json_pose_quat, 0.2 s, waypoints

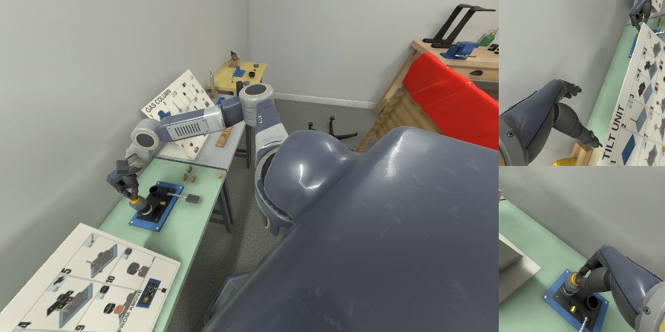R 536 -88 148, -15 24 -96, 82 57 2, 0, tips 14 41 125, 17 49 125, 7 45 63, -10 43 56, -22 42 51. L 384 345 325, 0 0 -100, -94 35 0, 96, tips 15 12 123, 21 -106 124, 4 -106 125, -13 -107 122, -28 -104 102. Base. Head -57 50. Camera 69 -64 625, 35 -54 -77, -84 -54 0
{"right": {"position": [0.536, -0.088, 0.148], "rotation": [0.122, -0.457, -0.878, -0.076], "gripper": 0.000, "thumb": [0.014, 0.041, 0.125], "index": [0.017, 0.049, 0.125], "middle": [0.007, 0.045, 0.063], "ring": [-0.010, 0.043, 0.056], "little": [-0.022, 0.042, 0.051]}, "left": {"position": [0.384, 0.345, 0.325], "rotation": [0.002, -0.572, 0.820, 0.000], "gripper": 0.096, "thumb": [0.015, 0.012, 0.123], "index": [0.021, -0.106, 0.124], "middle": [0.004, -0.106, 0.125], "ring": [-0.013, -0.107, 0.122], "little": [-0.028, -0.104, 0.102]}, "base": [0.000, 0.000, 0.000], "head": [-1.003, 0.876]}

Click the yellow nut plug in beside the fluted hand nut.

{"right": {"position": [0.531, -0.088, 0.128], "rotation": [0.128, -0.456, -0.878, -0.064], "thumb": [0.016, 0.057, 0.119], "index": [0.019, 0.036, 0.119], "middle": [0.007, 0.045, 0.062], "ring": [-0.010, 0.043, 0.057]}, "left": {"position": [0.386, 0.345, 0.325], "rotation": [0.000, -0.572, 0.820, 0.000]}, "head": [-1.002, 0.876]}
